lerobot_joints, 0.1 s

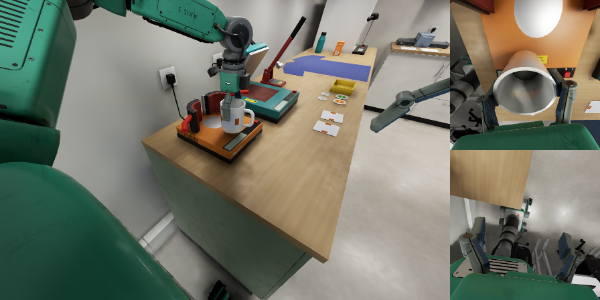R joints 162 4 41 100 -16 -69 45, 399 -70 286, 0 0 -100, 0 -100 0, 116. L joints 138 36 36 96 127 69 -45, 528 332 148, 0 -1 -100, 98 19 0, 82. Torso joints 287. Camera 111 53 419, 60 45 -66, 60 -80 0
{"right_j1.pos": 161.7, "right_j2.pos": 4.0, "right_j3.pos": 40.8, "right_j4.pos": 100.2, "right_j5.pos": -15.9, "right_j6.pos": -68.8, "right_j7.pos": 44.5, "right_grip.pos": 100, "left_j1.pos": 137.9, "left_j2.pos": 36.3, "left_j3.pos": 35.5, "left_j4.pos": 95.6, "left_j5.pos": 127.3, "left_j6.pos": 69.4, "left_j7.pos": -45.5, "left_grip.pos": 71, "t1.pos": 287.3}

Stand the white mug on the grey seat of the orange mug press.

{"right_j1.pos": 161.8, "right_j2.pos": 4.0, "right_j3.pos": 40.7, "right_j4.pos": 100.4, "right_j5.pos": -15.9, "right_j6.pos": -68.8, "right_j7.pos": 44.5, "right_grip.pos": 100, "left_j1.pos": 136.5, "left_j2.pos": 39.9, "left_j3.pos": 35.2, "left_j4.pos": 91.4, "left_j5.pos": 124.8, "left_j6.pos": 72.1, "left_j7.pos": -55.9, "left_grip.pos": 63, "t1.pos": 287.4}
